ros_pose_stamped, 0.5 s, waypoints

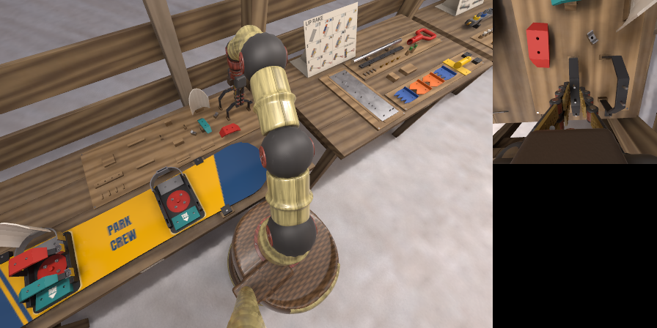R 699 -285 99, 1 0 -100, 100 -9 1, 18. Base. Camera 33 149 865, 38 -28 -88, -59 -81 0
pose: {position: {x: 0.6988, y: -0.2853, z: 0.0986}, orientation: {x: 0.737, y: 0.676, z: 0.001, w: 0.003}}
gripper: {position: 0.0183}
base: {forward: 0.0000, left: 0.0000, turn_left: 0.000}

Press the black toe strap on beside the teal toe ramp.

pose: {position: {x: 0.6981, y: -0.2851, z: 0.1078}, orientation: {x: 0.737, y: 0.676, z: 0.001, w: 0.002}}
gripper: {position: 0.0007}
base: {forward: 0.0000, left: -0.0001, turn_left: 0.000}
